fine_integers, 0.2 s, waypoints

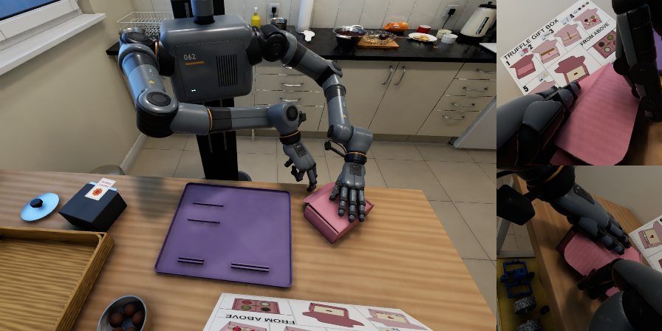R 443 214 898, -5 -3 -100, 94 34 -6, 96, tips 17 -13 122, 29 106 124, 6 107 125, -13 40 67. L 570 304 869, 32 -23 -92, -80 46 -39, 28, tips 58 -103 74, 33 -143 96, 6 -153 101, -22 -144 97. Camera 884 -88 1481, -66 18 -73, 27 96 -1
44326,21369,89789,-17819,-25538,821,9600,1731,-1301,12187,2904,10580,12351,560,10691,12468,-1309,4015,6682,56980,30416,86936,-14505,25333,-5418,2842,5820,-10332,7392,3337,-14306,9591,560,-15342,10115,-2189,-14447,9707

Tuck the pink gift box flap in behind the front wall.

44468,21447,89772,-17866,-25600,661,9600,1742,-1252,12164,2901,10579,12352,560,10693,12464,-1271,3988,6763,56915,30458,86644,-14548,25428,-5305,2684,5813,-10384,7402,3335,-14094,9907,560,-15140,10354,-2168,-14360,9795
